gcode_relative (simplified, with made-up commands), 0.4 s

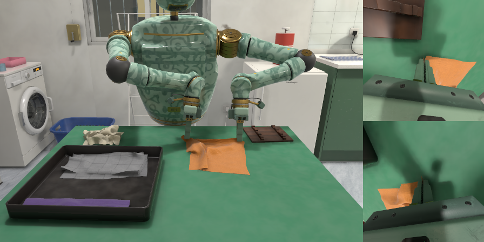R 340 69 28, 28 -11 -95, -96 -3 -28, 2. L 344 275 25, 29 -1 -96, 96 0 29, 2. Base. Camera 1358 122 479, -93 -7 -36, -7 100 -1

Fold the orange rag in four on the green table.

T1 G91 G1 X-3.4 Y-0.1 Z-5.1 A0.3 B0.1 C0.0 S0.6
T2 G91 G1 X-3.7 Y0.1 Z-4.4 A0.1 B0.6 C0.0 S0.0
